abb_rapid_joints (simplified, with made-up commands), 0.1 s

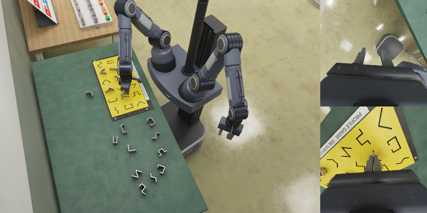R joints -12 37 8 120 -40 38 -81, 371 -100 64, 0 0 -100, 71 71 0, 2. L joints 70 -9 1 115 -8 56 -36, 152 501 198, 0 -1 -100, 48 -88 1, 46. Torso joints 579. Base. Camera 871 778 1457, -36 -41 -84, -80 60 6
T_ROB_R: MoveAbsJ [-11.8,36.8,7.7,119.7,-40.4,37.7,-81.3], v10, fine, tool0;
T_ROB_R: g_MoveTo 2.1;
T_ROB_L: MoveAbsJ [69.6,-9.3,1.1,114.9,-8.2,56.1,-36.4], v10, fine, tool0;
T_ROB_L: g_MoveTo 46.1;
Set_torso [578.8];
Set_base [0.0,0.0,0.0];

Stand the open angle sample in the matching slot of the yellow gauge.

T_ROB_R: MoveAbsJ [-12.2,39.0,6.6,119.6,-42.1,36.0,-80.2], v100, fine, tool0;
T_ROB_R: g_MoveTo 0.0;
Set_base [0.2,0.0,0.0];
